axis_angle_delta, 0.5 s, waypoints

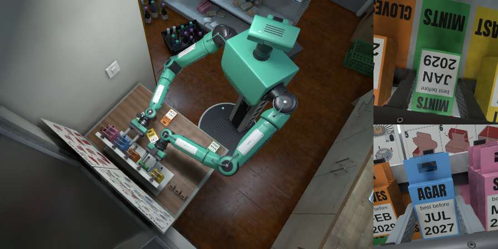R 818 -107 170, 95 32 0, 32 -95 0, 55. L 798 81 174, 91 31 -26, -32 95 0, 55. Base. Camera 745 407 1441, -20 -30 -93, -85 53 1

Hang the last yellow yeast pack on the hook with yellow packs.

right position: 0.0 0.0 -0.3; rotation: 0.74 0.67 0.07 0.8; gripper: 7.0
left position: 0.1 0.0 -0.2; rotation: 0.67 0.60 -0.45 0.9; gripper: 7.0
base: 0.0 0.0 0.0
